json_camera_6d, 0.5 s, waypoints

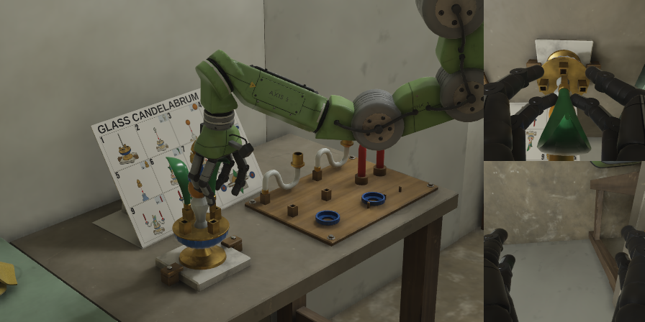R 625 -192 2176, 3 92 40, -77 28 -58, 126, tips 18 -74 147, 18 74 147, -18 74 147, -18 -74 147. L -49 60 1630, -3 88 47, -74 30 -61, 47, tips 19 31 147, 18 -32 147, -18 -15 144, -18 15 144. Base. Camera 1692, -3 -92 -40
{"right": {"position": [0.625, -0.192, 2.176], "rotation": [0.641, 0.288, -0.711, -0.767, 0.277, -0.579], "gripper": 0.126, "thumb": [0.018, -0.074, 0.147], "index": [0.018, 0.074, 0.147], "middle": [-0.018, 0.074, 0.147], "ring": [-0.018, -0.074, 0.147]}, "left": {"position": [-0.049, 0.060, 1.630], "rotation": [0.676, 0.366, -0.640, -0.736, 0.297, -0.608], "gripper": 0.047, "thumb": [0.019, 0.031, 0.147], "index": [0.018, -0.032, 0.147], "middle": [-0.018, -0.015, 0.144], "ring": [-0.018, 0.015, 0.144]}, "base": [0.000, 0.000, 0.000]}

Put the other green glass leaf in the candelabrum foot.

{"right": {"position": [0.624, -0.192, 2.176], "rotation": [0.641, 0.288, -0.711, -0.767, 0.276, -0.580], "gripper": 0.126, "thumb": [0.018, -0.074, 0.147], "index": [0.018, 0.074, 0.147], "middle": [-0.018, 0.074, 0.147], "ring": [-0.018, -0.074, 0.147]}, "left": {"position": [-0.049, 0.074, 1.637], "rotation": [0.677, 0.368, -0.637, -0.735, 0.294, -0.612], "gripper": 0.047, "thumb": [0.019, 0.031, 0.147], "index": [0.018, -0.031, 0.147], "middle": [-0.018, 0.001, 0.137], "ring": [-0.018, -0.001, 0.137]}, "base": [0.000, 0.000, 0.000]}
